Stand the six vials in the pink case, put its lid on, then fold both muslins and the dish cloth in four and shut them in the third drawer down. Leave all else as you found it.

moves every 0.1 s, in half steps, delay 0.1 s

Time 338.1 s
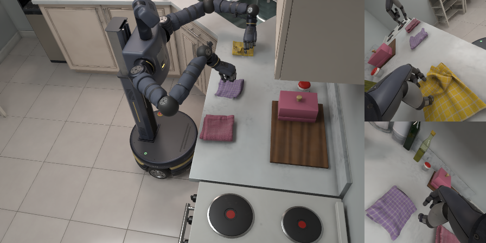C550 R533788555506600500599494486013t515528625i515566626m507544574r490540566l478539560e460764496 L570813647500600502525498597030t515484624i515422625m506456571r490458564l478459557e518777716

L498460498500506500500
L495468497502518498500i500499500m500500501r500501501l500501501
L493476495504528497500r500501501
L491480495506532499500
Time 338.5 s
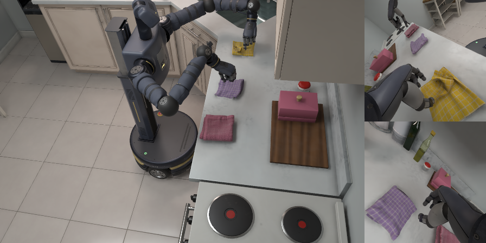C550 R533788555506600500599494486013t515528625i515566626m507544574r490540566l478539560e460764496 L569805646502600502534497594034t515487624i515420625m506456574r490459565l478460559e519774714

L491480495506532499500l501501501
L492480497504532497500e512480472
L490482497504532497500
L489486496504532497500
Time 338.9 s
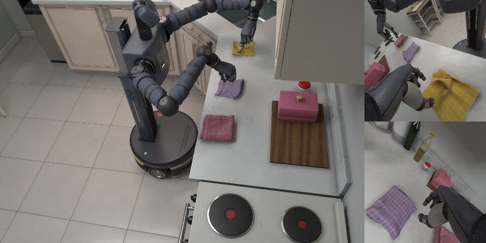C550 R533788555506600500599494486013t515528625i515566626m507544574r490540566l478539560e460764496 L567801646504600505555494583034t515487624i515420625m506456574r490460566l479461560e522771707

L489490494504532497500
L489494494504532497500
L487496496504530497500
L487496496504530497500
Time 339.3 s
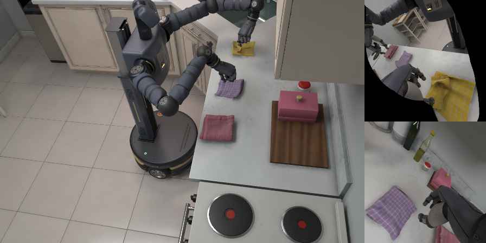C550 R533788555506600500599494486013t515528625i515566626m507544574r490540566l478539560e460764496 L565799644507600506573490567034t515487624i515420625m506456574r490460566l479461560e524769702

L487496496502532498500
L489496494502532498500e502484484
L489496494504532497500e498476486
L487494496504532497500e500476486
